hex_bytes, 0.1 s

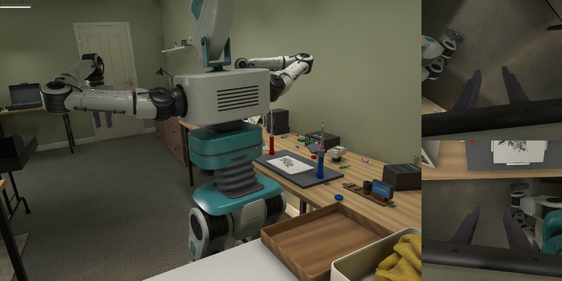R 147 298 1352, 1 100 0, 24 0 -97, 52. L -473 239 1111, 0 100 0, -96 0 27, 45. Base. Camera 576, -2 29 96, 100 7 0

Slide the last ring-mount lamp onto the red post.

800800800800800800989800800800800800800A588358007FC
